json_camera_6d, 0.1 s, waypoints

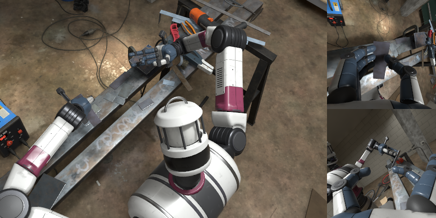R -65 -178 1371, -68 42 -59, -71 -19 68, 47, tips 0 -33 129, 23 103 129, 0 31 131, -23 103 129. L -302 -17 1308, -7 -18 98, 82 -56 -5, 19, tips 0 15 144, 23 -22 146, 0 -22 146, -23 -22 146. Camera 1288, 9 -52 -85
{"right": {"position": [-0.065, -0.178, 1.371], "rotation": [-0.176, -0.886, -0.428, -0.707, -0.189, 0.682], "gripper": 0.047, "thumb": [0.000, -0.033, 0.129], "index": [0.023, 0.103, 0.129], "middle": [0.000, 0.031, 0.131], "ring": [-0.023, 0.103, 0.129]}, "left": {"position": [-0.302, -0.017, 1.308], "rotation": [-0.563, -0.806, -0.186, 0.824, -0.565, -0.047], "gripper": 0.019, "thumb": [0.000, 0.015, 0.144], "index": [0.023, -0.022, 0.146], "middle": [0.000, -0.022, 0.146], "ring": [-0.023, -0.022, 0.146]}}

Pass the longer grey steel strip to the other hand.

{"right": {"position": [-0.065, -0.178, 1.371], "rotation": [-0.176, -0.886, -0.428, -0.707, -0.189, 0.681], "gripper": 0.046, "thumb": [0.000, -0.033, 0.129], "index": [0.023, 0.103, 0.129], "middle": [0.000, 0.031, 0.131], "ring": [-0.023, 0.103, 0.129]}, "left": {"position": [-0.252, -0.050, 1.302], "rotation": [-0.487, -0.798, -0.355, 0.873, -0.427, -0.237], "gripper": 0.005, "thumb": [0.000, 0.002, 0.139], "index": [0.023, -0.016, 0.145], "middle": [0.000, -0.016, 0.144], "ring": [-0.023, -0.016, 0.144]}}
